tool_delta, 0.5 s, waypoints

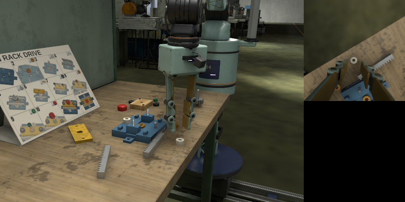R 89 327 832, -1 100 2, -89 0 -45, 42. Base. Camera 401, 0 30 96, 100 -1 0

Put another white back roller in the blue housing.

R505498516500502502500
